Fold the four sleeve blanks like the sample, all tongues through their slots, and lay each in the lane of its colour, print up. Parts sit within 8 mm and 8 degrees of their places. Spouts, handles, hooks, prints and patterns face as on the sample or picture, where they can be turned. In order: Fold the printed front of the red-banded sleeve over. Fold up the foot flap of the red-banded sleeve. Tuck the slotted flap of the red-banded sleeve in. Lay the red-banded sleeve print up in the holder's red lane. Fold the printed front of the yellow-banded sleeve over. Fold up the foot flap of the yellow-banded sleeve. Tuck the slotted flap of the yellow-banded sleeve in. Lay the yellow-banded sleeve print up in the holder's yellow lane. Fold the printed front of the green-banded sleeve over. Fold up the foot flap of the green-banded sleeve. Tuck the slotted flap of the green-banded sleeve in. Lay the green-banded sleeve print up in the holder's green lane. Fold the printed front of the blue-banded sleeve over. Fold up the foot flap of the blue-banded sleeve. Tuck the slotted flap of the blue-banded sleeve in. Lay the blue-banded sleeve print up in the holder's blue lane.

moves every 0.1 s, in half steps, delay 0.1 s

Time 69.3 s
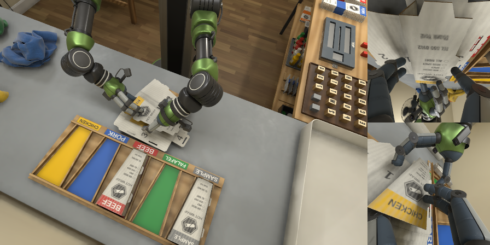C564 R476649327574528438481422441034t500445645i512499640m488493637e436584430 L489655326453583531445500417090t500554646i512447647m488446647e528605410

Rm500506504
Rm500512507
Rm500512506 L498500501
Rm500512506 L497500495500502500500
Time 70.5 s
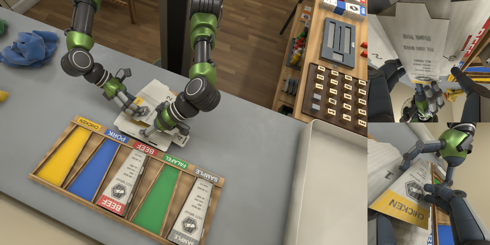C564 R476649327574528438481422441035t500445645i512499640m488496638e436584430 L487655322454583532444500417090t500554646i512447647m488446647e527604406

Rm500498500
Rm500504504 L503496505
Rm500510506 L507490508
Rm500512506 L515476505
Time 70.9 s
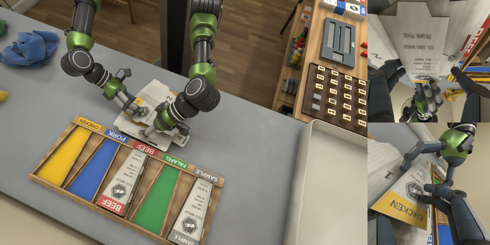C564 R476649327574528438481422441034t500445645i512499640m488494638e436584430 L487654322454583532444500417090t500554646i512447647m488446647e527604406

Rm500512506 L527462498501500502500
L553454495505500504500
Rm500499499 L581458492511500507500
Rm500495497 L606472491516502511500
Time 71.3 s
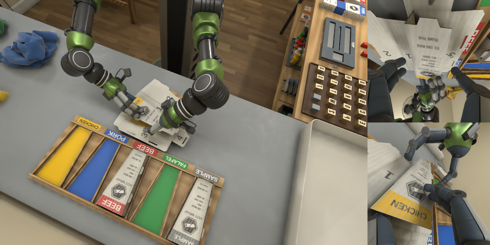C564 R476649327574528438481422441040t500445645i512499640m488506644e436584430 L493649322452582533444501417090t500554646i512447647m488446647e528604406

Rm500493496 L619488490519502512500
Rm500490494 L624506485515504510500
Rm500489493 L622520479510506506500
Rm500489494 L617536471505508501500
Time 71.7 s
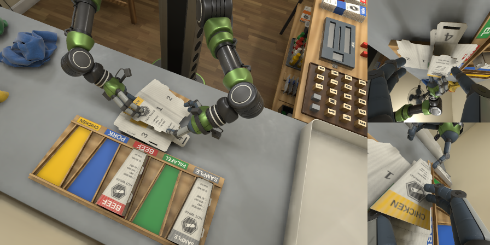C564 R476649327574528438481422441036t500445645i512499640m488498639e436584430 L513647320448575541443505418090t500554646i512447647m488446647e534602398

Rm500493497 L604548467503508498500
Rm500500502 L577558473501506495500
Rm500507505 L546562484501504495500
Rm500512507 L519560496500502496500
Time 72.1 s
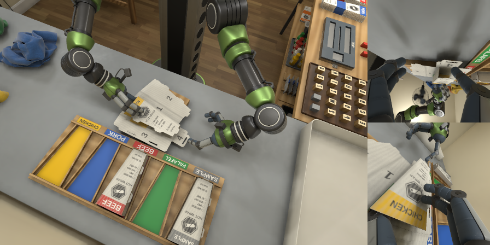C564 R476649327574528438481422441033t500445645i512499640m488492637e436584430 L530655315449574545440507421090t500554646i512447647m488446647e541597386

Rm500512506 L503550501
Rm500511505 L498532504
Rm500504501 L497516502
Rm500497498
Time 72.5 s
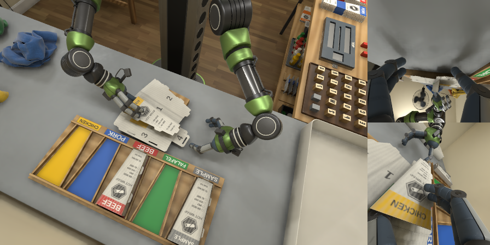C564 R476649327574528438481422441039t500445645i512499640m488505644e436584430 L531664315451574545439508421090t500554646i512447647m488446647e543594382

Rm500494497
Rm500491495 L499498503
Rm500490494
Rm500490493
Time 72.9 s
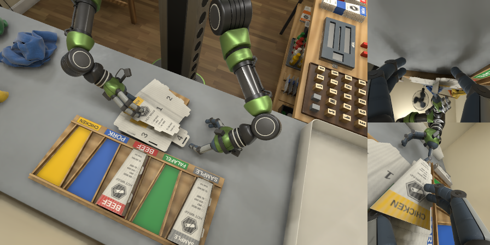C564 R476649327574528438481422441037t500445645i512499640m488500641e436584430 L531664315451575545439508421090t500554646i512447647m488446647e543594382

Rm500492495
Rm500497498
Rm500504503
Rm500510506
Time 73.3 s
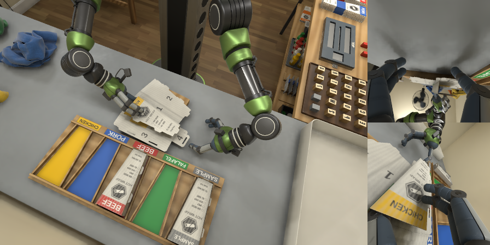C564 R476649327574528438481422441033t500445645i512499640m488492636e436584430 L531664315451575545439508421090t500554646i512447647m488446647e543594382

Rm500512506 L498498504503500501500
Rm500512506 L491498505507496505500
R499502503m500507503 L484496509513494506500
R499502503498500501500m500499500 L481496511517490509500
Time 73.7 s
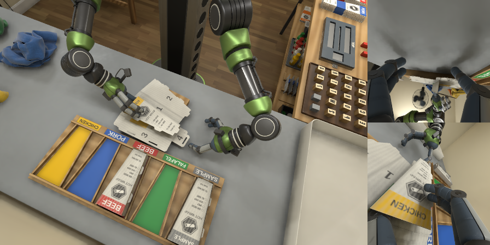C564 R476649327574528438481422441039t500445645i512499640m488505643e436584430 L530664315449573546440509420090t500554646i512447647m488446647e543594382

Rm500494497 L481496511517490509500
Rm500493497 L485496511512492509500
Rm500490495 L489494509510494508500
Rm500490494 L494490506510494508500
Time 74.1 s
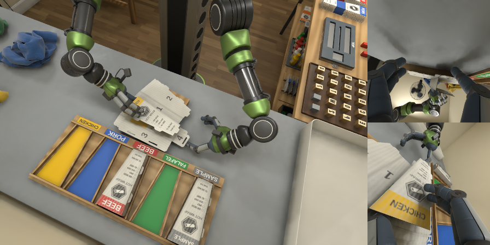C564 R476649327574528438481422441038t500445645i512499640m488501641e436584430 L527663317443566550444513418090t500554646i512447647m488446647e543593380

Rm500490494 L498480504511494510500
Rm500494497 L494468506513494514500
Rm500500501 L487458510512496516500
Rm500507505 L475460517510498517500
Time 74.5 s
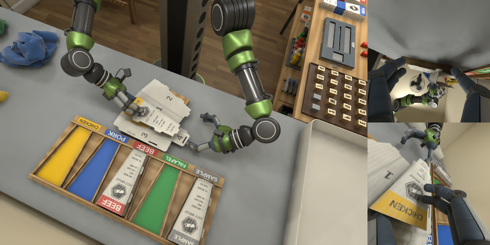C564 R476649327574528438481422441034t500445645i512499640m488492636e436584430 L526660317437558552446515417090t500554646i512447647m488446647e544593379

Rm500512506 L467466522508502514500
Rm500512506 L465480523506504510500
Rm500512505 L470488520504504507500
Rm500502501 L475496517501502506500
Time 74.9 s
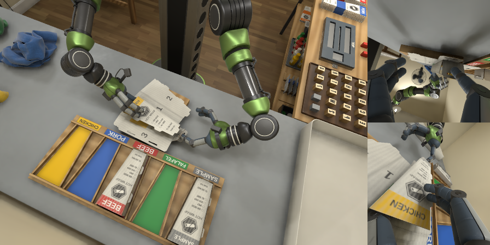C564 R476649327574528438481422441039t500445645i512499640m488503642e436584430 L521655320434551555444514418090t500554646i512447647m488446647e543594382

Rm500496498 L480496514t500500499
Rm500493496
Rm500490495 L496498505t500499500
Rm500488493 L506500494500500500500t500498500
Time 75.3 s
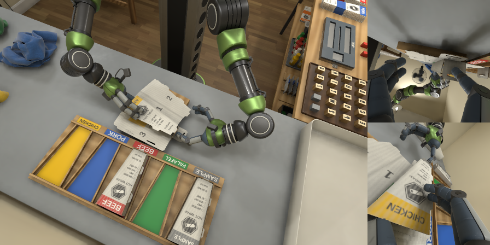C564 R476649327574528439481421441039t500445645i512499640m488503642e436584430 L518654322433550555444513418092t500556645i512447647m488446647e541596384

Rm500488493 L511500480499496498500
R501502502499500503500m500493496 L507504457499492494500
Rm500497498 L492506440498490492500
Rm500501501 L474514432497488490500t500500501
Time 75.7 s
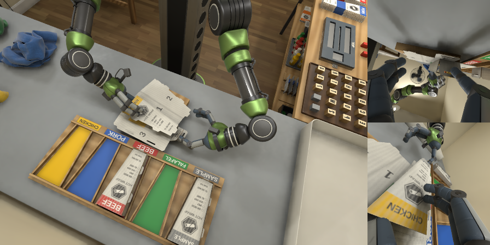C564 R476649327574528438481421442034t500445645i512499640m488495638e436584430 L519655317432551553446514417090t500554645i512447647m488446647e542594381

Rm500505504 L462522439498488489500
Rm500508505 L461536465501490490500
Rm500510505 L468540489505494493500
L475530508508500493500
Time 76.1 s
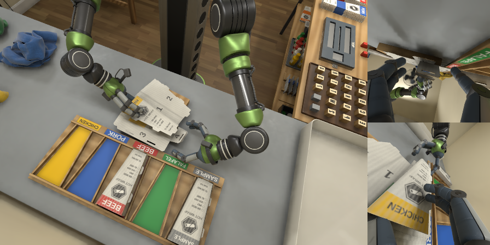C564 R476649327574528439481421441037t500445645i512499640m488500642e436584430 L513660308432554549452517414090t500554646i512447647m488446647e542588372

Rm500497498 L478512513508504498500
Rm500491494 L480502514508506498500
Rm500488493 L484494509507506500500
Rm500488493 L493486504505506501500
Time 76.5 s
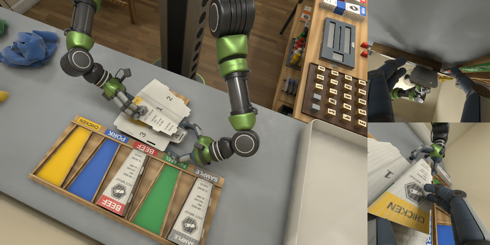C564 R476649327574528439481421441037t500445645i512499640m488500640e436584430 L510662309434553553451523416090t500554646i512447647m488446647e540587369

Rm500490495 L497476502505510501500
Rm500494497 L496464505504516500500
Rm500499501 L490458511499524498500
Rm500505504 L473464525490528494500
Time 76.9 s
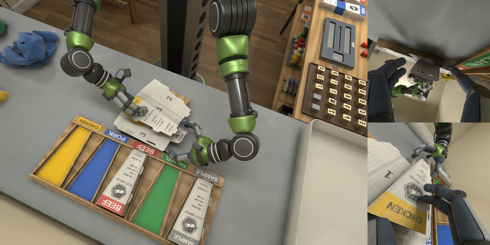C564 R476649327574528439481421442034t500445645i512499640m488493637e436584430 L509658309437551559445525420090t500554646i512447647m488446647e540584366

L456476540478528490500
L444488551467520487500t500498500
Rt500495500m500502500 L440496560461510486500
Rm500500498 L440502563460502487500t500492501
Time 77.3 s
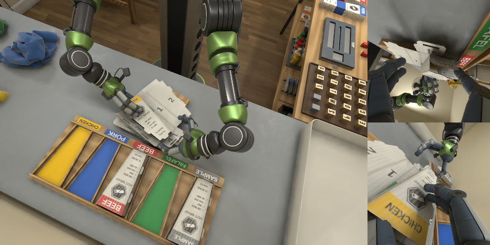C564 R475650328574528439481422441037t500446645i512499640m488501642e435584430 L504654313448564556438517423098t500562644i512447647m488446647e535592375

Rt500495500 L440508563462498487500t500488502
Rm500494496 L444510558465498488500t500483503
R508502490m500488494 L454504548471498489500t500481503
Rm500488494 L465504544481504495500t500478504
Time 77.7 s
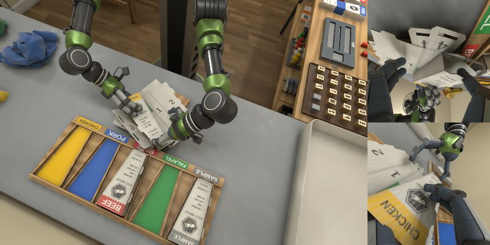C564 R474650329574528439481421441040t500447644i512499640m488509643e435585431 L496655318452580535446504416103t500567642i512447647m488446647e530602397

Lt500475504
L478504534t500472505
Lt500469505
Lt500466504
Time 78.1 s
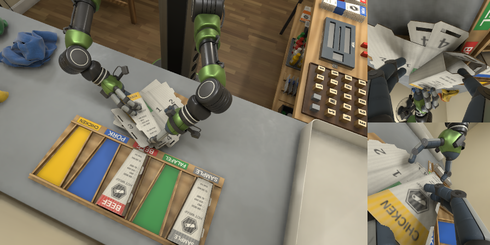C564 R474650330574527439481421442040t500447644i512499640m488510643e435586433 L495655319452583529450501413103t500567642i512447647m488446647e529604405

L483506533498518501500t500465504
Lt500464503
L485506530t500463502
L491506519
R517500478501504502500 L499504505t500465501
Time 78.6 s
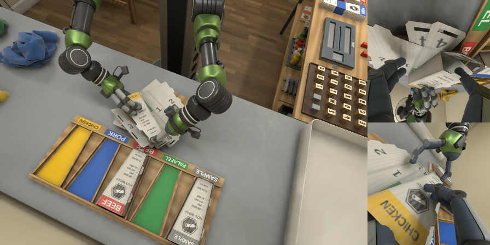C564 R474650330575528439482421442040t500448644i512499640m488510643e435586433 L495655318452583528451501413097t500561644i512447647m488446647e529604404

L507504491t500467500
L510500478
R513500483 L512496470t500478499
L513490467t500487499
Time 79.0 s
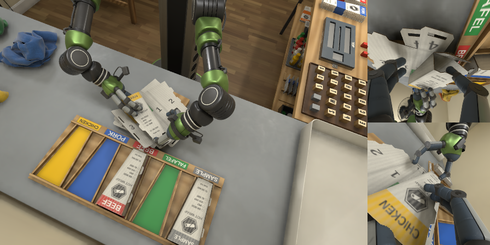C564 R474650329574528439481421442040t500447644i512499640m488509643e435585431 L497655315452582531448501415077t500541646i512447647m488446647e529602399

Rm500488494 L514480469t500496500
L515470475t500503500
Rm500490495 L517456485t500508500
L517454497t500511500
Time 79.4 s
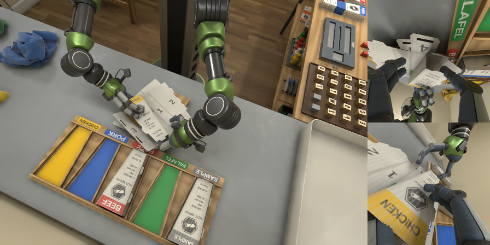C564 R476649327574527438481421442040t500446645i512499640m488508643e436584430 L499653309454583532444501417069t500533646i512447647m488446647e530600392

L516454507t500512500
L513464511t500513500
Rm500494497 L509478511t500511499
L506488506t500508499
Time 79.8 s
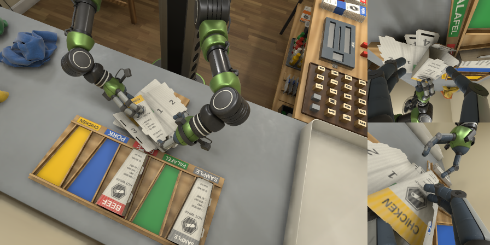C564 R476650327574527438481421442038t500446645i512499640m488503641e436584430 L502646309454583532444500417082t500546646i512447647m488446647e531600392

Rm500493496 L503496505
hold
Rm500492496
hold
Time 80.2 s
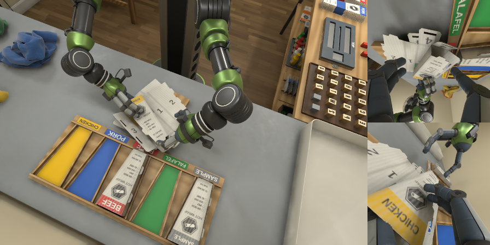C564 R476650327574527438481421442038t500446645i512499640m488503641e436584430 L503644309454583532444500417090t500554645i512447647m488446647e531600393

hold
hold
L500504493502510496500
L501510481508524493500
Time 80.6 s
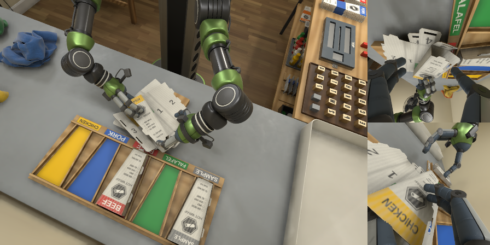C564 R476650327573527438481421442037t500446645i512499640m488502640e436584430 L503644310454583532443500418090t500554645i512447647m488446647e531600393

L501518467512542488500
L499526459515552486500
L500534465514546487500
L502540476509534492500
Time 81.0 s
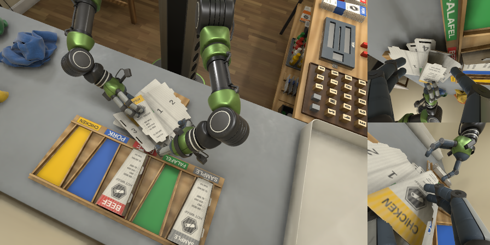C564 R476650327573527438481421442037t500446645i512499640m488502640e436584430 L503648304468582547426510434090t500554645i512447647m488446647e531594379

L502544492504518495500
L503540501
L508528509499500498500
L514514515500494500500
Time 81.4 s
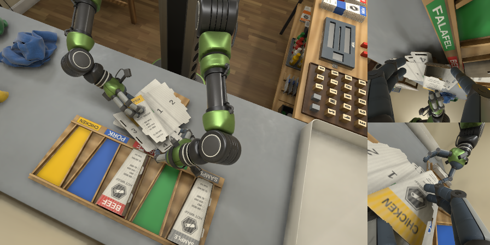C564 R476650327574527438481421442037t500446645i512499640m488502640e436584430 L504655302476581553419514443090t500554645i512447647m488446647e530586367

L519502517500488500500
L521498520500484500500
L522498522499482498500
R498502504 L522500526500478500500t500497500
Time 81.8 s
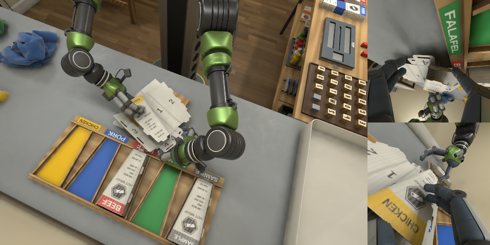C564 R476650327574527438481421442036t500446645i512499640m488500640e436584430 L507657305473581552423514437092t500556645i512447647m488446647e531588370

R496502505 L522498526500476500500
R495502503501498502500 L522498526500476500500t500497501
R495502503m500498499 L521498527500478500500t500497501
R495502503 L521498527500478500500
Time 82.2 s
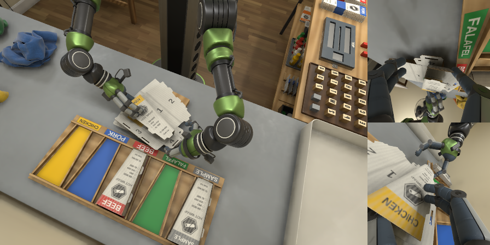C564 R475650327574528439481421442034t500446645i512499640m488497638e436584429 L510657308466581547433514427091t500555645i512447647m488446647e533594379

R496502505 L517498529500478500500
R496502505501498502500m499500500 L516498528500480500500
R496502505t500494499 L514498524500482500500
R496502505t500495499m500498499 L511498519500486500500
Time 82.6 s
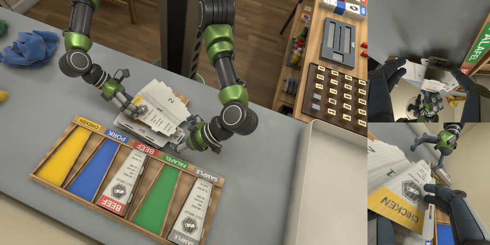C564 R475650327574528439482421441034t500446645i512499640m488497638e435583428 L513657313460581542442514420090t500554646i512447647m488446647e534598388

R493502504500498500500 L508498514500490500500
L503498510500494500500
L498496501
L494492494500500500500t500500499
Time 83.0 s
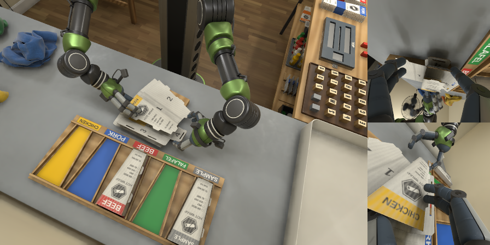C564 R474650327575528440482421441033t500447645i512499640m488495637e435581427 L515657315458581540447514416089t500553646i512447647m488446647e534600392

L491482493t500501500
L491470496
L487456505t500501500
L483448515
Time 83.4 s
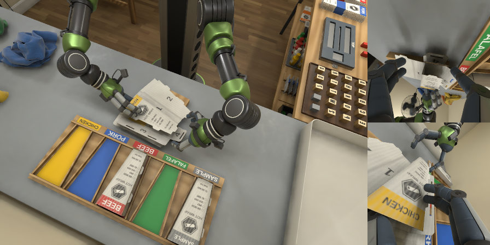C564 R474650327575528440482422441033t500447645i512499640m488495637e434581427 L513653313458581540447514416090t500554646i512447647m488446647e534600391

L480450521
L483460522
L487474517
L494486510
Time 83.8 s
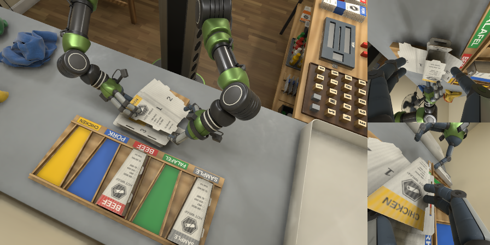C564 R474650327575528440482421441033t500446645i512499640m488495637e434581427 L510646316458582540447514416090t500554646i512447647m488446647e532601394

hold
hold
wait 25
L482500508493502504500
L463502517486502508500
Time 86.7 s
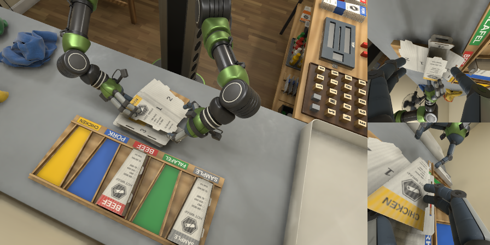C564 R474650327575528440482421441033t500446645i512499640m488495637e434581427 L510645317458581540447514416090t500554646i512447647m488446647e532601395

L440506528478504513500
L425508535471504517500
L416514538469504518500
L416520535472502516500
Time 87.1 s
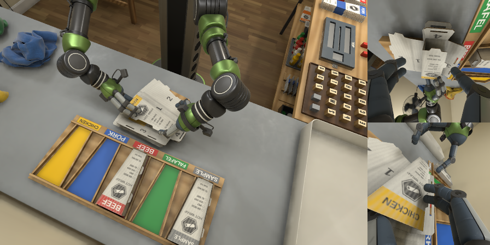C564 R474650327575528440482422441033t500446645i512499640m488495637e434581427 L501646320454583532445501417090t500554646i512447647m488446647e530604403

L428530528481502511500
L442536520
R501502506 L461532509
R502502511500502500500 L476518498
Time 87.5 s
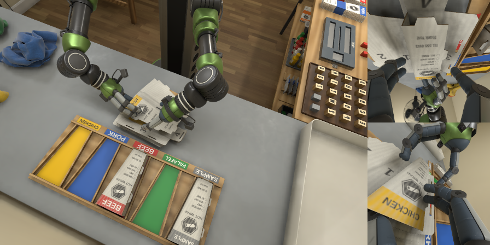C564 R474650327575528440482421441033t500446645i512499640m488495637e434581427 L489651324448583522444487418090t500554646i512447647m488446647e528605413

R503502512500504500500 L487506494
R504502514
R505502516500504500500
R505502516
